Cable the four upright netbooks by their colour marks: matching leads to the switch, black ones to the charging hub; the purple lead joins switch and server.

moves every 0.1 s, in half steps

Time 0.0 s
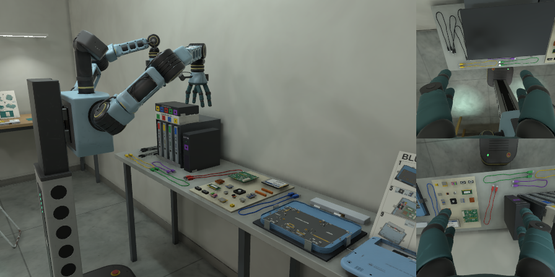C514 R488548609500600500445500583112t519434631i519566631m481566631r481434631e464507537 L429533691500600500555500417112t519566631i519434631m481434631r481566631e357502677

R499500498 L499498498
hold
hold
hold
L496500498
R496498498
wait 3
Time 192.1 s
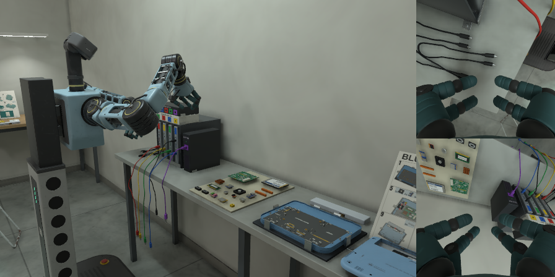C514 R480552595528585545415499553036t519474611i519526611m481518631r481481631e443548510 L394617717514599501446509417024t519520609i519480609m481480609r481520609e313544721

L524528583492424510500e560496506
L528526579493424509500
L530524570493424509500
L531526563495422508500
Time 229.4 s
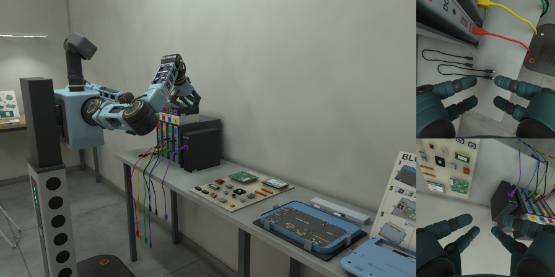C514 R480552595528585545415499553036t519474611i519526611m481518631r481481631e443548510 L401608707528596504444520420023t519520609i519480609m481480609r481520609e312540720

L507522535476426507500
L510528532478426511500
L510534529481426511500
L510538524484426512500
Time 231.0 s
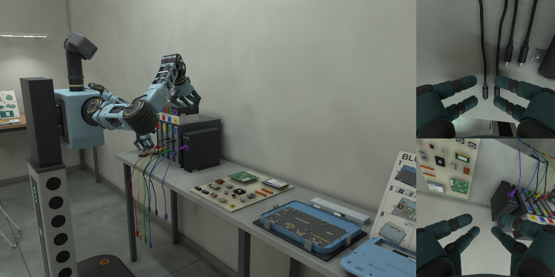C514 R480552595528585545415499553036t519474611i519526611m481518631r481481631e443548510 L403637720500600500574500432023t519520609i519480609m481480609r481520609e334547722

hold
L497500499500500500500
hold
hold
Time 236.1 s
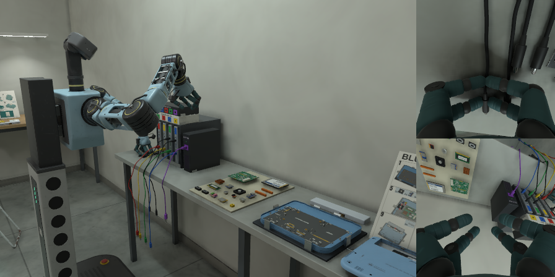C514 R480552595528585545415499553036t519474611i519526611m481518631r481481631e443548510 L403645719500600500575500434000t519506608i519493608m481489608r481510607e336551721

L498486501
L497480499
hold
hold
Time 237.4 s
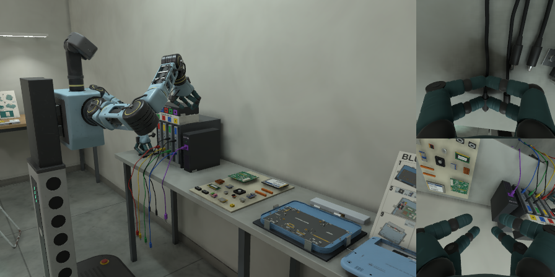C514 R480552595528585545415499553036t519474611i519526611m481518631r481481631e443548510 L402642719500600500575500434000t519506608i519494608m481491607r481509607e335550722

Lt500487489i500518482m500518484r500483484
Lt500487488m500518483
Li500519481m500519482r500482483
hold
Lt500486487i500520480m500519481r500481482
L499484498i500520479m500520480r500481481
L499462498e493478500
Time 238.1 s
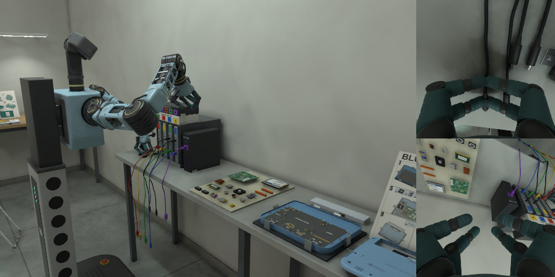C514 R480552595528585545415499553036t519474611i519526611m481518631r481481631e443548510 L402642719500600500575500434000t519506608i519494608m481491607r481509607e335550722

L499432498499506498500t500485486i500520478m500520479r500480480
L497408495501516497500m500521479
L497382488501532495500t500485485i500521477m500521478r500480479
L496360481503546493500i500521476m500521477r500479478e454452497
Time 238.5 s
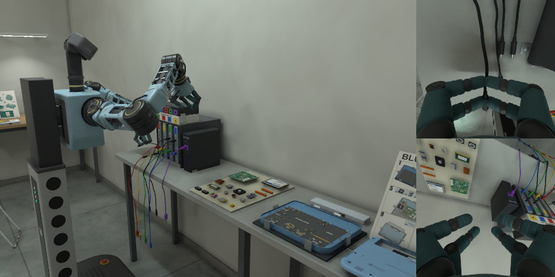C514 R480552595528585545415499553036t519474611i519526611m481518631r481481631e443548510 L403625718502600501567499426000t519506608i519494608m481491608r481509607e330544722

L494344478505556492500i500522476m500522477e452448494
L492338475507562491500r500479477e455452492
L490336476509566495500t500484484e463454489
L489334474510568497500m500522476e474454488
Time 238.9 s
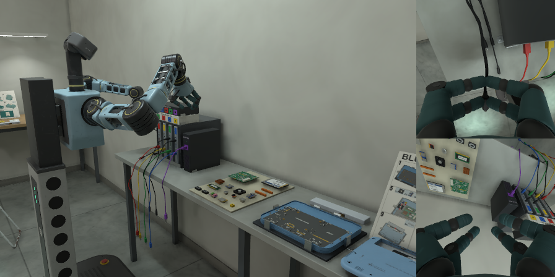C514 R480552595528585545415499553036t519474611i519526611m481518631r481481631e443548510 L402598714508600503537500407000t519506608i519494608m481491608r481509607e322536721

L489334474512568500500e485454486
L490334471514568501500e492450484
L490334471517570501500e500448481
L490334471521570504500e507442477
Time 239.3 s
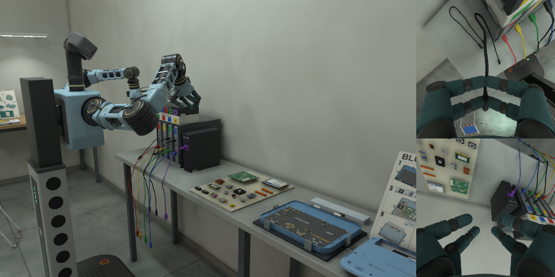C514 R480552595528585545415499553036t519474611i519526611m481518631r481481631e443548510 L400571710511599509498509400000t519506608i519494608m481491608r481509607e319528718

L490334471524570504500e515440475
L489334469525570506500e519438470
L490334471526568505500e523438468
L490336471527568507500e524436462
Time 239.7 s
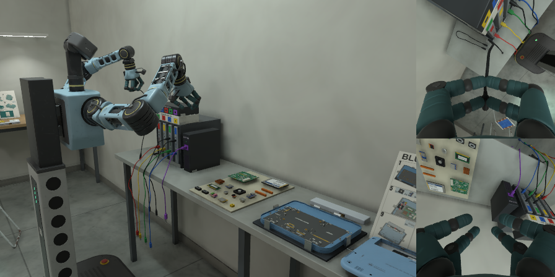C514 R480552595528585545415499553036t519474611i519526611m481518631r481481631e443548510 L399543706514597518459522411000t519506608i519494608m481491608r481509607e321518713

L484342458527568507500e515428451
L475358435527568507500e506430448
L462392406527568507500e496444454
L449440376526566508500e487462466
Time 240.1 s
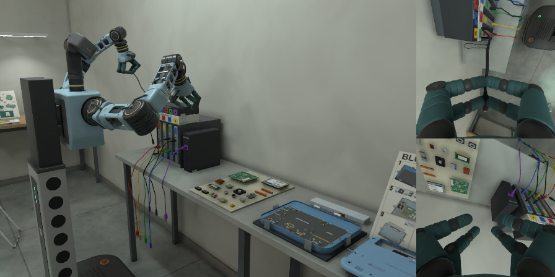C514 R480552595528585545415499553036t519474611i519526611m481518631r481481631e443548510 L395521694519594527428532438000t519505608i519494608m481491608r481509607e323507706

L452500370523566507500e486480480
L469558379520566509500e492496495
L492606400516568511500e506510510
L512636423513568513500e521522520
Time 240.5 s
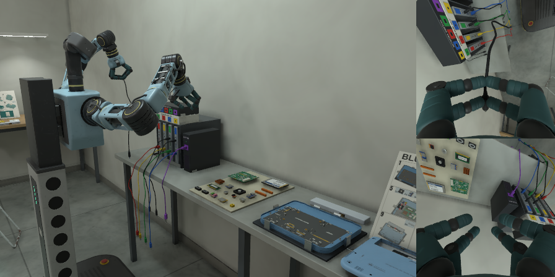C514 R480552595528585545415499553036t519474611i519526611m481518631r481481631e443547510 L391530675525592531409534475000t519505608i519494608m481491608r481509607e321505704

L525650441511570514500e534528526
L529656448509572515500e546532526
L530656452507572519500e561542529
L530658452505572520500
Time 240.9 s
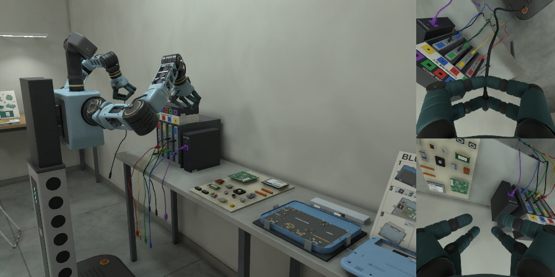C514 R480552595528585545415499553036t519474611i519526611m481518631r481481631e443547510 L396553667528592528404526510000t519505608i519495608m481491608r481509607e328509708

L532658455503572521500
L534658459502570522500
L541656475501568525500e584560515
L554650500501566525500e575566513
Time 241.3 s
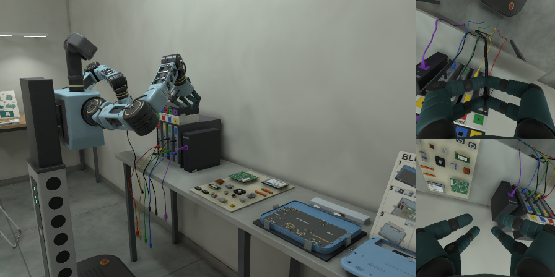C514 R480552595528585545415499553036t519474611i519526611m481518631r481481631e443548510 L403582661523595519415511552000t519505608i519495608m481491608r481509607e342518710

L569640529502562522500e562572514
L580626555502558520500e549570512
L581608568502546515500
L577588570501534509500
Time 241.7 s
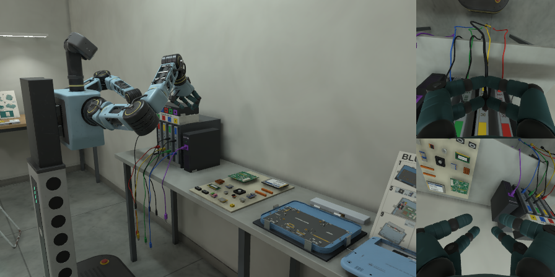C514 R480552595528585545415499553036t519474611i519526611m481518631r481481631e443548510 L415600668517598514433501574000t519505608i519495608m481491608r481509607e352529712

L568568562500520504500
L560550553
L544532539
L526518524
